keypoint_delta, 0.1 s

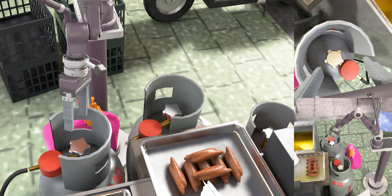R -155 828 713, -2 94 -34, -27 -33 -90, 86. Camera 948, 4 71 70, 100 -6 0

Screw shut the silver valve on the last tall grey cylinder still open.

R500511492501499514500509510
